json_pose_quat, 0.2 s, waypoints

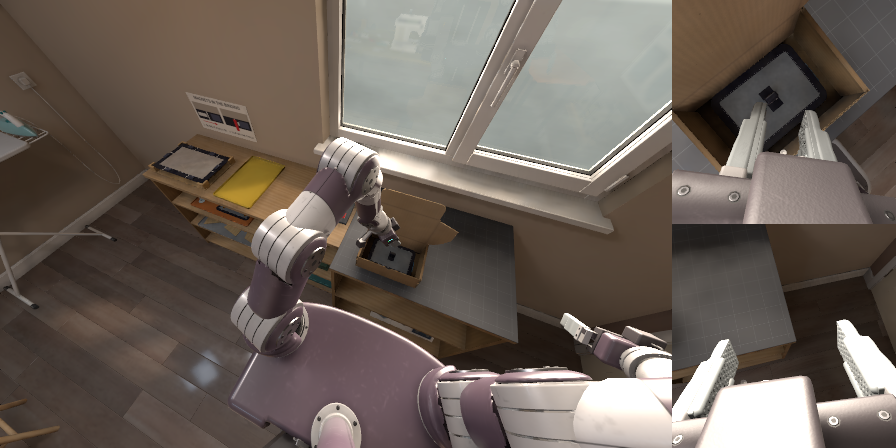R 309 -453 375, 66 -19 -73, -10 -98 16, 94. L 488 3 200, 33 -41 -85, -76 -65 1, 33. Base. Head 23 54. Camera 8 29 897, 54 23 -81, 39 -92 0
{"right": {"position": [0.309, -0.453, 0.375], "rotation": [0.093, 0.930, -0.021, 0.354], "gripper": 0.094}, "left": {"position": [0.488, 0.003, 0.200], "rotation": [0.120, 0.874, -0.401, 0.246], "gripper": 0.033}, "base": [0.000, 0.000, 0.000], "head": [0.400, 0.948]}

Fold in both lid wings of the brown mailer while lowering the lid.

{"right": {"position": [0.320, -0.445, 0.368], "rotation": [0.080, 0.932, 0.010, 0.354], "gripper": 0.089}, "left": {"position": [0.495, 0.022, 0.206], "rotation": [0.126, 0.866, -0.418, 0.244], "gripper": 0.036}}
